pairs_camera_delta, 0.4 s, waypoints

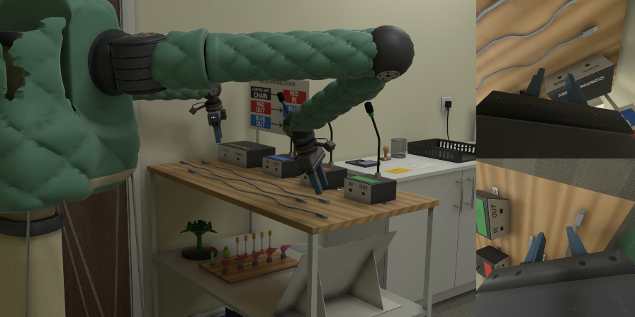R 251 84 1886, 36 88 31, -42 45 -79, 42. L -78 -86 2538, 15 91 38, 5 -39 92, 42. Base. Camera 529, 0 -98 -19

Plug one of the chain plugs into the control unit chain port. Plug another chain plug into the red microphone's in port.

R: position x=-1 y=+12 z=-13 rotation rx=-16.5 ry=+20.0 rz=+1.7 | L: position x=-58 y=+42 z=-42 rotation rx=+10.1 ry=+18.4 rz=+35.4 | base forward=+0 left=+0 turn_left=+0.0
